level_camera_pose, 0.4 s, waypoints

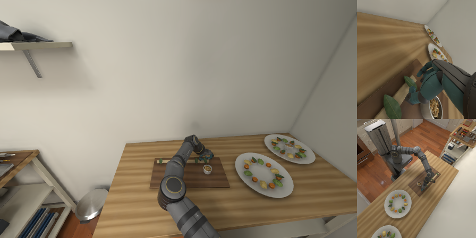R 178 662 569, 2 100 0, 99 -2 17, 18, tips 14 18 91, 14 61 92, 5 36 62. Base. Camera 688, 0 52 85, 100 0 0
R545666392502600500599498517018t500500500i500500500m500500500 B500500500

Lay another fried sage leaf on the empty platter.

R545669392502600500598498517018
